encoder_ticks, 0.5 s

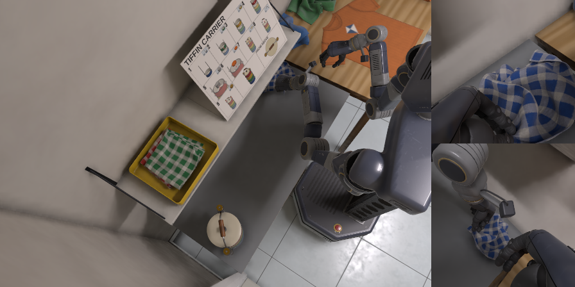R joints 19 8 27 115 42 -104 -50, 388 -306 165, 9 15 -98, 91 38 14, 30, tips 15 25 125, 24 69 126, 7 69 125, -10 40 66, -22 39 60. L joints -32 42 -31 51 -11 -65 65, 528 -163 47, 1 -9 -100, -100 -2 -1, 0, tips 14 -40 125, 24 -50 126, 6 -52 126, -10 -43 56, -22 -41 51. Torso joints 655. Base. Camera 205 588 1484, 29 -21 -93, -82 -56 -13
2267,2142,2352,3354,2520,869,1478,30,15,25,125,24,69,126,7,69,125,-10,40,66,-22,39,60,1685,2524,1699,2629,1920,1304,2792,0,14,-40,125,24,-50,126,6,-52,126,-10,-43,56,-22,-41,51,655,0,0,2048

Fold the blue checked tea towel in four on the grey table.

2267,2142,2352,3353,2520,870,1477,30,15,25,125,24,69,126,7,69,125,-10,40,65,-21,39,60,1796,2378,1682,2909,1934,1272,2631,0,17,-66,115,20,-39,121,5,-39,119,-10,-42,56,-21,-41,51,655,0,0,2048
